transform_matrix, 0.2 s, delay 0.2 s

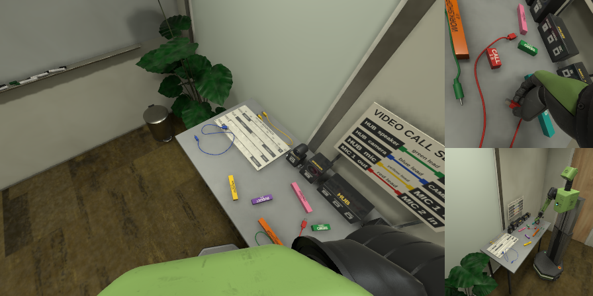R 13 -410 13, -34 5 -94, 84 -43 -33, 9, tips 14 35 124, 23 58 125, 6 59 125, -10 40 61. Base. Head -9 57. Camera 119 -10 845, 53 -8 -84, -15 -99 0
matrix: 0.420 0.841 -0.340 0.013 0.902 -0.430 0.052 -0.410 -0.103 -0.328 -0.939 0.013; gripper: 0.009; thumb: 0.014 0.035 0.124; index: 0.023 0.058 0.125; middle: 0.006 0.059 0.125; ring: -0.010 0.040 0.061
base: 0.000 0.000 0.000
head: -0.150 1.000

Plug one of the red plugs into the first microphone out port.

matrix: 0.421 0.840 -0.341 0.012 0.901 -0.431 0.052 -0.411 -0.103 -0.329 -0.939 0.015; gripper: 0.000; thumb: 0.016 0.039 0.122; index: 0.023 0.057 0.125; middle: 0.006 0.056 0.124; ring: -0.010 0.041 0.061
head: -0.148 1.000
